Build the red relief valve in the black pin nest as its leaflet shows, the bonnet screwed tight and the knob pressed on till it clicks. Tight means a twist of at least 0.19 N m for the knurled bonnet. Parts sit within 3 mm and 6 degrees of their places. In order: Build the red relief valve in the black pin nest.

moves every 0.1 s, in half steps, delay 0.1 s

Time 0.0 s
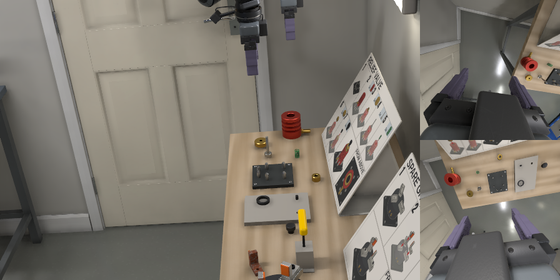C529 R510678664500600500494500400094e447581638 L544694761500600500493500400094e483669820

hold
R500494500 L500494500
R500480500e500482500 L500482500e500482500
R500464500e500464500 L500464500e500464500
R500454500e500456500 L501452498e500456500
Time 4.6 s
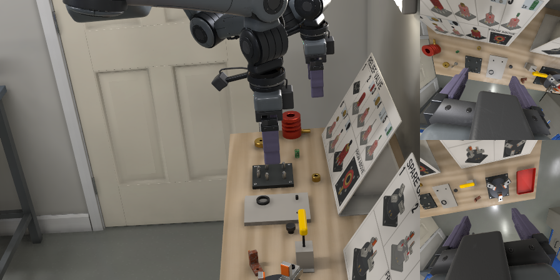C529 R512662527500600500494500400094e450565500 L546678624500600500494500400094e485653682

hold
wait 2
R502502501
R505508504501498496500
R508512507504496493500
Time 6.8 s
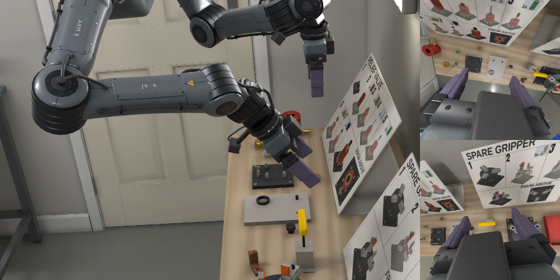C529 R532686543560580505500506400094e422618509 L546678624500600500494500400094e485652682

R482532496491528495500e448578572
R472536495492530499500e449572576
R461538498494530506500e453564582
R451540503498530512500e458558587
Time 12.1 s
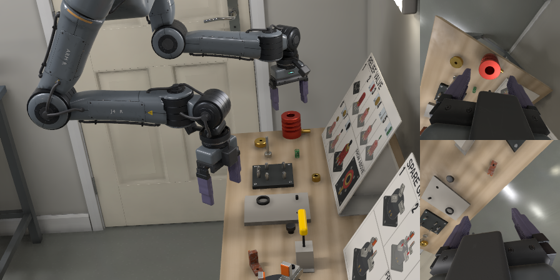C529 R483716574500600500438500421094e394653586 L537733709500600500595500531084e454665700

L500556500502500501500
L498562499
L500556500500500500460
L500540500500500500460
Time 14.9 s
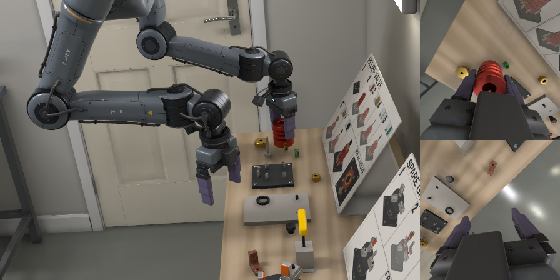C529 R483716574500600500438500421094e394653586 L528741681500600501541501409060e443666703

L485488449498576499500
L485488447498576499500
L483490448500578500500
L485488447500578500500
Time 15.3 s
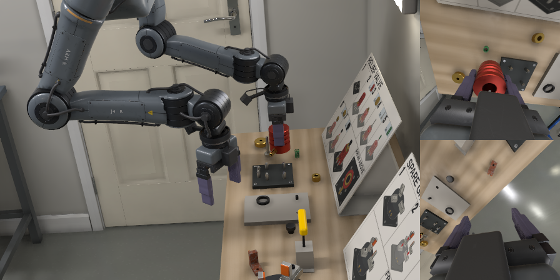C529 R483716574500600500438500421094e394653586 L524739669500600500482500402060e443666706

L487488448500578500500
L487490450499574502500
L485494453499568502500
L487496460498558499500
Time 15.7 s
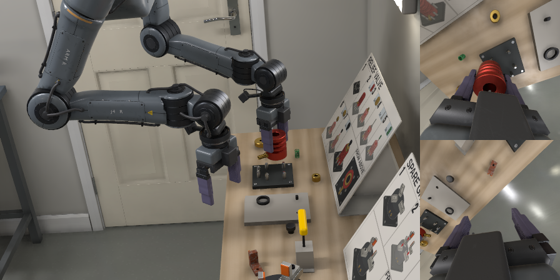C529 R483716574500600500438500421094e394653586 L521737658500600501430500428060e447666707

L491500470498546499500
L495502482500528500500
L497502489500516500500
L499502496500508500500
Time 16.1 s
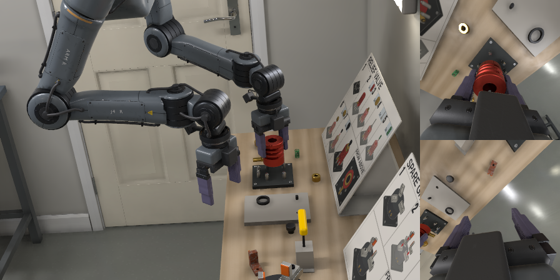C529 R483716574500600500438500421094e394653586 L518738651500600500410500457060e449666707

hold
hold
hold
L501502498
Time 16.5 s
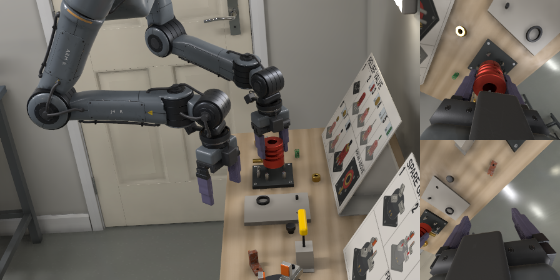C529 R483716574500600500438500421094e394653586 L518738650500600500408500460060e450666706

L501508498500498500500
L503514499
L502520501
L502526501
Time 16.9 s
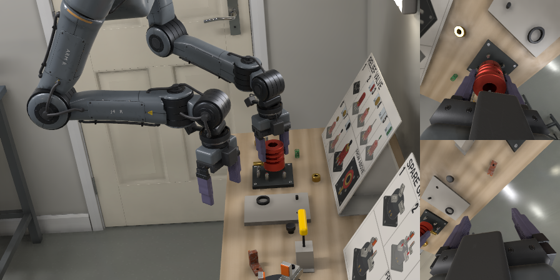C529 R483716574500600500438500421094e394653586 L518741650500600500409500460060e451666706

L500526500
L500520500
L500510500
L500504500
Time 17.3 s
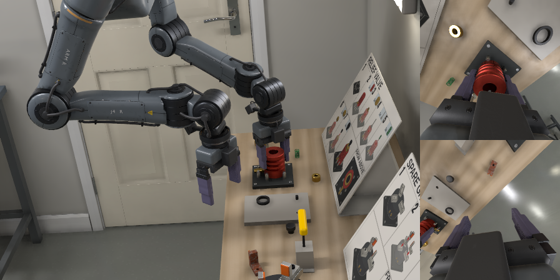C529 R483716574500600500438500421094e394653586 L518747650500600500409500460060e453666706

hold
hold
L502500501500500500516
hold
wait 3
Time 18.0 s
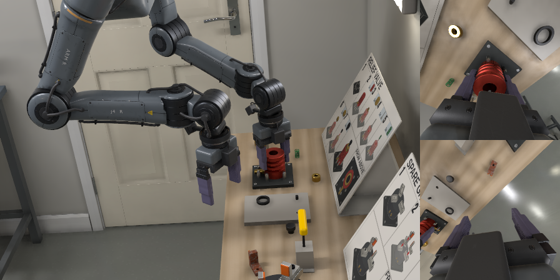C529 R483716574500600500438500421094e394653586 L518747650500600500409500460060e453665706

hold
L498500499
hold
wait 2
L500488500
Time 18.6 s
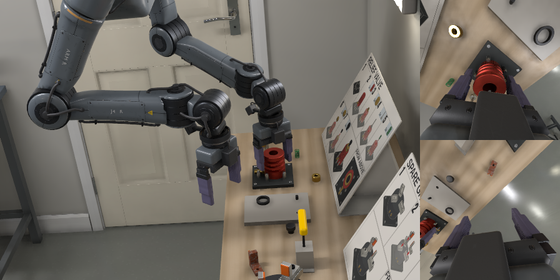C529 R483716574500600500438500421094e394653586 L519747650500600500409500460076e453665706

L500472500
L504454499500496500500
L511442497500492500466
L528440490500482500500
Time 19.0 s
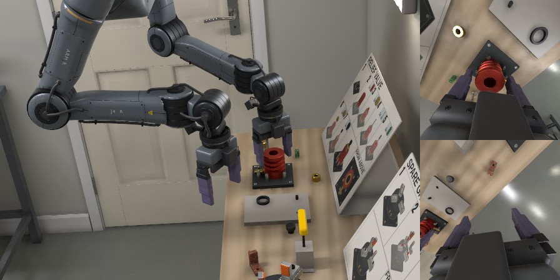C529 R483716574500600500438500421094e394653586 L519741650500600500409500458076e451666706

L547448485499468502500
L565474481499454502500
L576504478502442501500
L576532478503434499500
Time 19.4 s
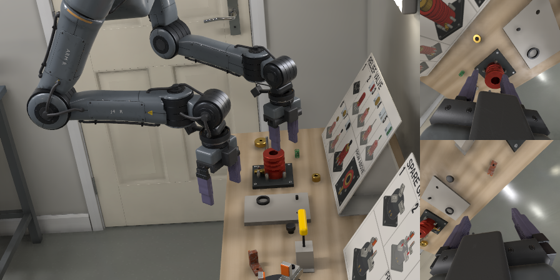C529 R483716574500600500438500421094e394653586 L526731647500600499418499443051e456665700

L570552478501434498500
L554562483500442500500
L537562489500454500500e553476466
L523548493501468498500e541482484
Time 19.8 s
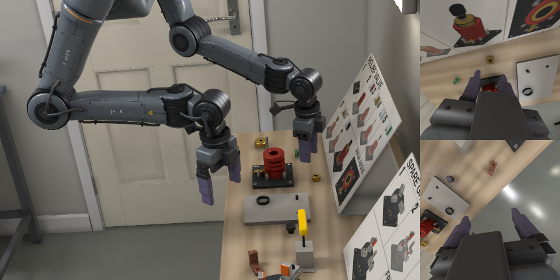C529 R483716574500600500438500421094e394653586 L542740643499600500454500411042e470660689

L513532498499482497500e528488492
L505516497498492499500e511494497
L502506501
hold
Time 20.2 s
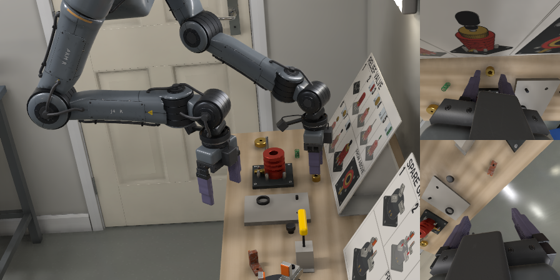C529 R483716574500600500438500421094e394653586 L547749641499600500474500403042e477657686

hold
L500508500
L498518499
L498526499501500498500e517492499
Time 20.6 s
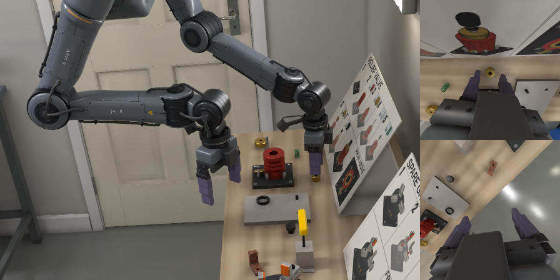C529 R483716574500600500438500421094e394653586 L547750641499600500474500403042e478657686

L498530499501500498460e521490498
L501524503500500500460e516492495
L500516500500500500460e511494493
hold
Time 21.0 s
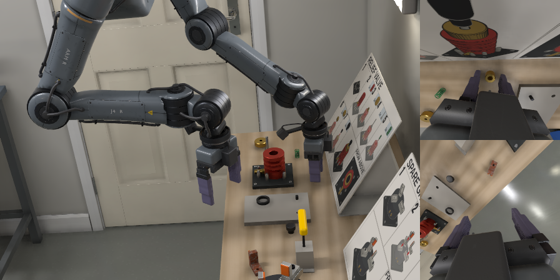C529 R483716574500600500438500421094e394653586 L547755642500600500474500403042e481655685

L500502500500500500464
hold
hold
hold
hold
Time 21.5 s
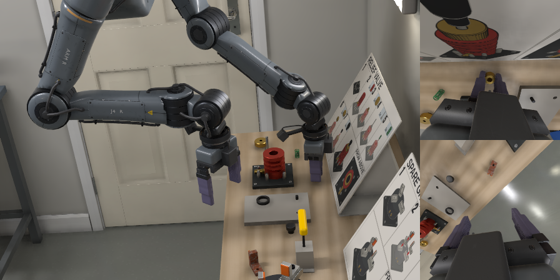C529 R483716574500600500438500421094e394653586 L547756642500600500474500403022e482655685

L496488501
L493474502
L484454503
L475438507
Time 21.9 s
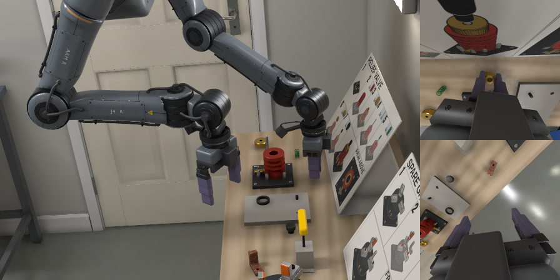C529 R483716574500600500438500421094e394653587 L546754642500600500474500403022e479656687

L458428512
L446426518
L433438521
L424456522
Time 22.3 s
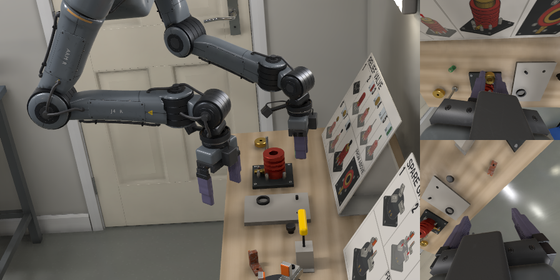C529 R483716574500600500438500421094e395653587 L536737645501600500474500403022e465663695

L426478521
L437492520
L456500513
L475504507
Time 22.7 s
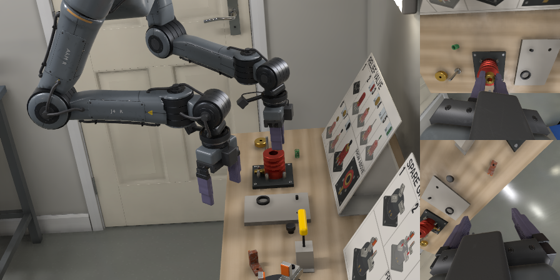C529 R483716574500600500438500421094e395653587 L522732649500600500474500403022e451665703

L491502503
hold
hold
hold
L500502500
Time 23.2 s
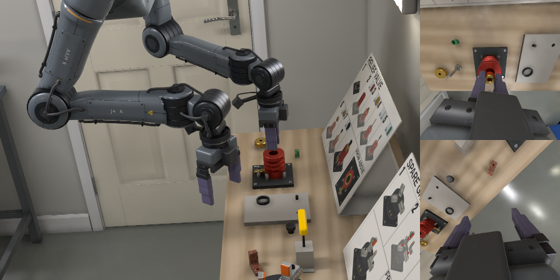C529 R483716574500600500438500421094e394653586 L519732650500600500474500403022e448666705

L500506500
L500508500
L500508500
L500510500498500499500
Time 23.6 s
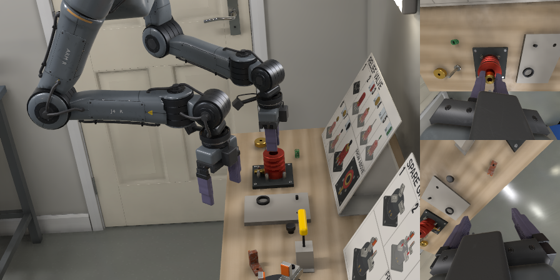C529 R483716574500600500438500421094e394653586 L519733650500600500474500403022e448666705

L500510500
L500510500
L500510500
L500510500
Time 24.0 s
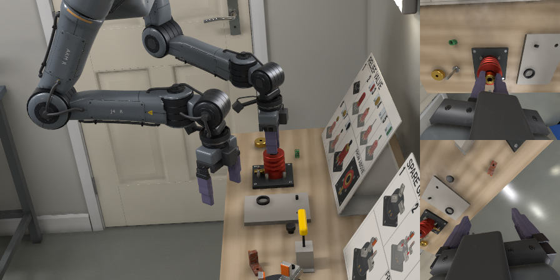C529 R483716574500600500438500421094e394653586 L518736650500600500474500403022e448666705

L500510500
L500508500
L500508500
L500512500
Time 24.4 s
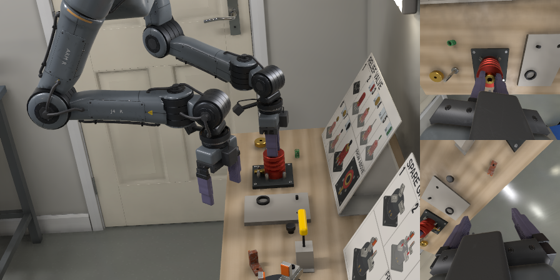C529 R483716574500600500438500421094e394653586 L519738650500600500474500403022e448666705

L500500500
hold
hold
hold
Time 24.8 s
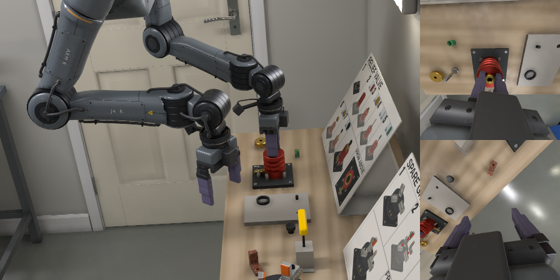C529 R483716574500600500438500421094e394653587 L519738650500600500474500403022e448666705

hold
hold
L499500502500500500514
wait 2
L500500500
hold
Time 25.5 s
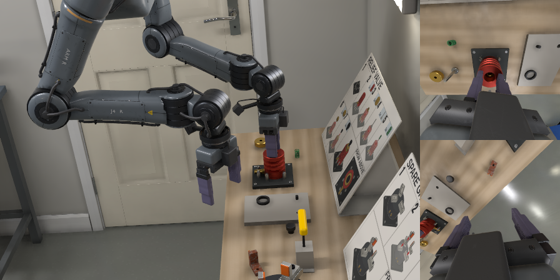C529 R483716574500600500438500421094e394653586 L519738650500600499474500403032e448666705

hold
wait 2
L500494506
L498490518500500500492
L494488538
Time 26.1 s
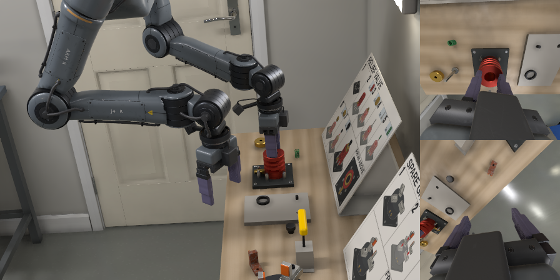C529 R483716574500600500438500421094e394653586 L519737650500600500474500403036e448666705

L492488558
L490490579
L489494589502500501500
L488498584
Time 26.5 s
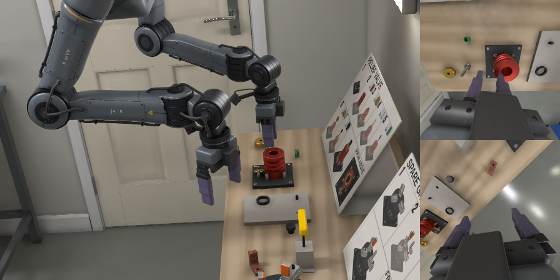C529 R483716574500600500438500421094e394653587 L517735662500600499474499403028e441665710

L490502570
L494506546
L498508527
L498504512
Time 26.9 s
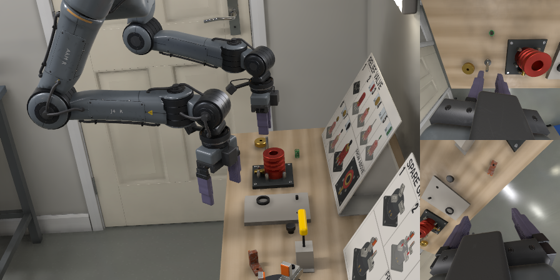C529 R483716574500600500438500421094e394653587 L515735677500600500474500403028e433664712

hold
L500500500
hold
L503502499
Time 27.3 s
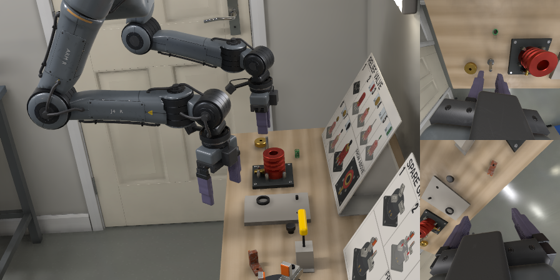C529 R483716574500600500438500421094e394653587 L514735679500600500474500403028e432664713

L503508499
L505514497
L507526498
L507536498
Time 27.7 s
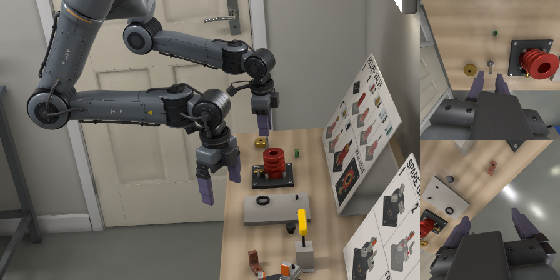C529 R483716574500600500438500421094e394653586 L515738679500600500474500403028e433664713

L504538499
L504534499500500500472
L502526501
L502516501
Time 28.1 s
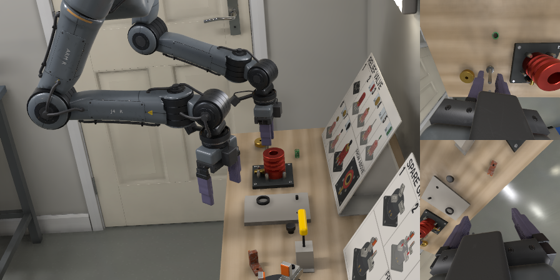C529 R483716574500600500438500421094e394653586 L516746679500600500474500403028e437665713

L500506500
hold
L500500500
hold
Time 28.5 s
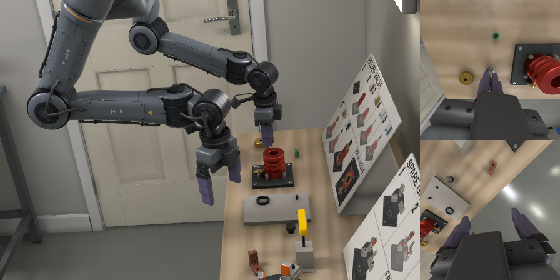C529 R483716574500600500438500421094e394653586 L516747679500600500474500403007e437665713

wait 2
L499490496
L501474492
L502456482
L503442471
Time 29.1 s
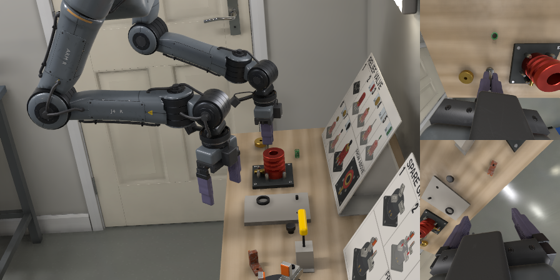C529 R483716574500600500438500421094e394653586 L516746678500600500474500403007e437665713

L504432455
L504430440
L506438428
L506452422
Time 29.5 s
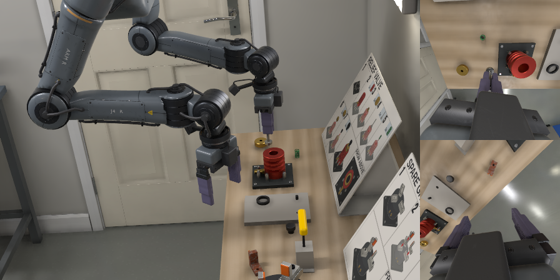C529 R483716574500600500438500421094e394653586 L517730669500600500474500403007e438665711

L507472427
L505486439
L503496459
L502502475498500499500
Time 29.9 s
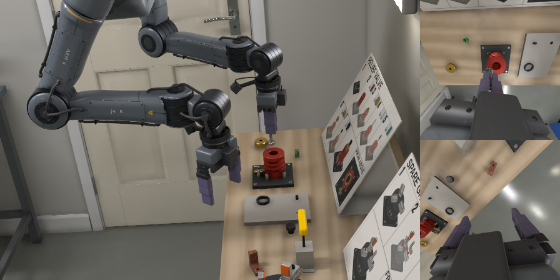C529 R483716574500600500438500421094e394653586 L518723653500600501474501403007e446666706

L499504489
hold
hold
hold
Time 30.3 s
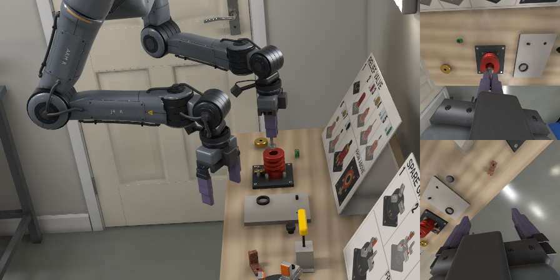C529 R483716574500600500438500421094e394653586 L518724650500600500474500403007e447666705

L502504501
L502510501
L502516501
L500522500
L501530498
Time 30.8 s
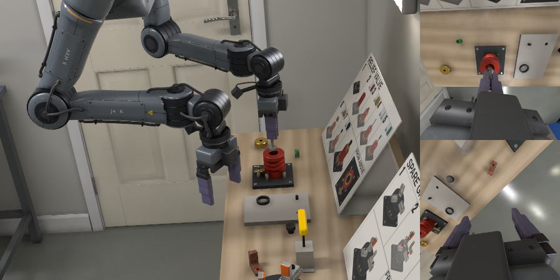C529 R483716574500600500438500421094e394653586 L519726650500600500474500403007e447666705

L500536500
L500536500
L500534500
L500524500
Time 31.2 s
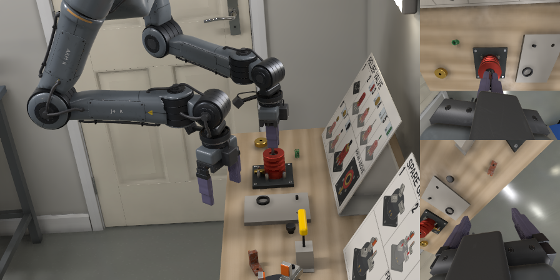C529 R483716574500600500438500421094e394653586 L519733650500600500474500403007e448666705

L500512500
hold
hold
L500500500
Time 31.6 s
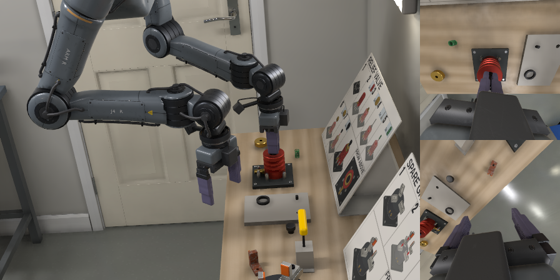C529 R483716574500600500438500421094e394653586 L519737650500600500474500403007e449666705

hold
L500500500500500500514
L500500500500500500513
hold
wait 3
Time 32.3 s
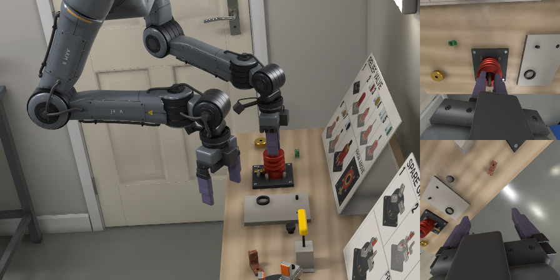C529 R483716574500600500438500421094e394653586 L519737650500600500474500403020e449666705

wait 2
L500484500
L502466501500500500512
L506448508
L515438519
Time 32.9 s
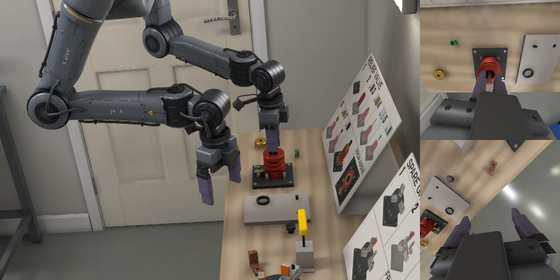C529 R483716574500600500438500421094e394653587 L519733650500600500474500403020e448666705

L531450541
L546472561
L553494571
L555512572
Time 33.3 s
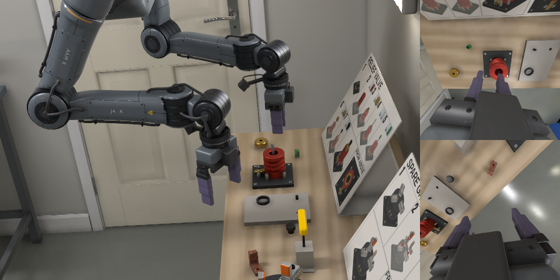C529 R483716574500600500438500421094e394653587 L524723656500600500474500403032e447666705

L546540561
L532566544502500501500
L521584528
L513586519
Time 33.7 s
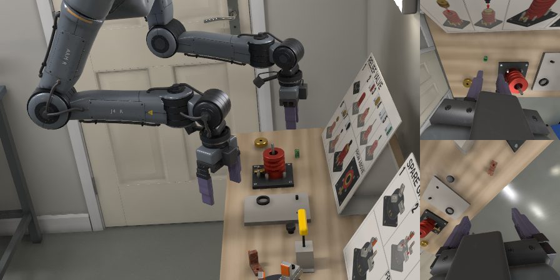C529 R483716574500600500438500421094e394653586 L535731671499600500474500403032e452665704

L506568513
L502544507
L501522503
hold
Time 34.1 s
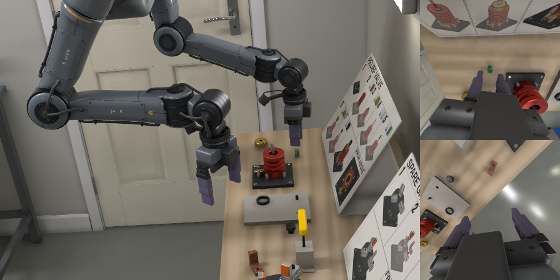C529 R483716574500600500438500421094e394653586 L537746674499600500474500403032e456665705

hold
hold
L500508500
L500520500
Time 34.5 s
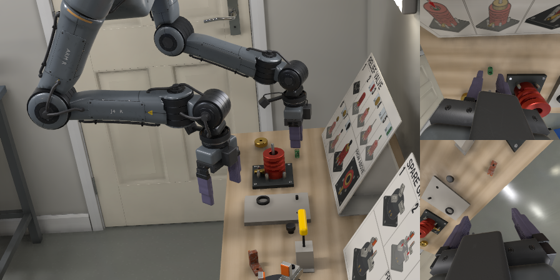C529 R483716574500600500438500421094e394653586 L537747674500600500474500403032e456665705

L501528498
L499532497500500500477
L498526499
L500518500
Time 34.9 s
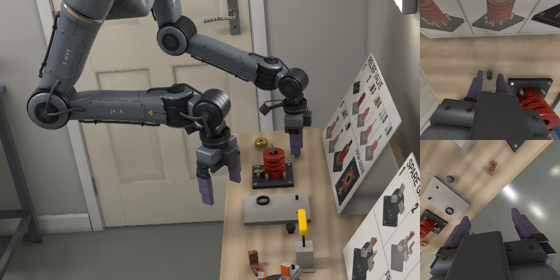C529 R483716574500600500438500421094e394653586 L537753674499600500474500403032e459665705

hold
L500502500
hold
L497502501498500499495
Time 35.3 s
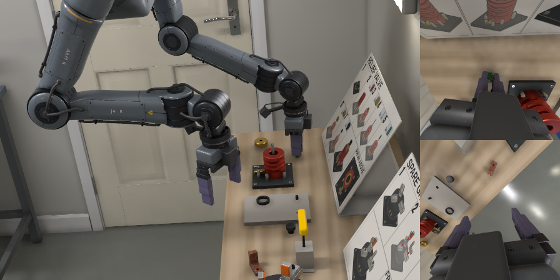C529 R483716574500600500438500421094e394653586 L537755674500600500474500403013e459665704

hold
hold
L500502500
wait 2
L497490497
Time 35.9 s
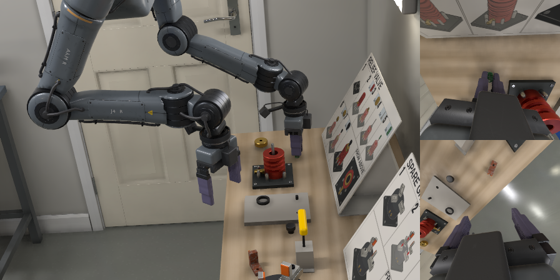C529 R483716574500600500438500421094e394653587 L537755674500600500474500403013e459665704

L494474492
L487452481
L481436469
L470428455
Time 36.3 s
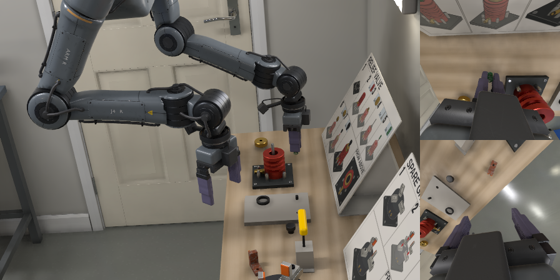C529 R483716574500600500438500421094e394653587 L536751673500600500474500403013e456665705

L463424444
L457426438
L455432435
L460446441
